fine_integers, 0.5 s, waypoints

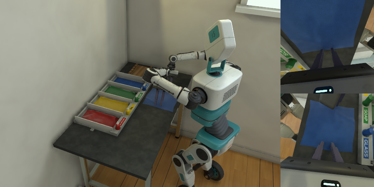R 484 -37 850, -18 40 -90, 91 42 0, 32. L 394 162 849, -17 38 -91, -91 -41 0, 32. Base. Camera -588 1283 2058, 58 -55 -60, -68 -73 1
48391,-3655,84956,-14766,-23070,-3392,3164,39359,16157,84901,-24021,15466,5265,3195,0,0,0

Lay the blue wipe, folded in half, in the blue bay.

48528,-3509,83756,-14763,-23070,-3386,3164,39642,16167,83701,-24074,15368,5348,3195,-42,0,0
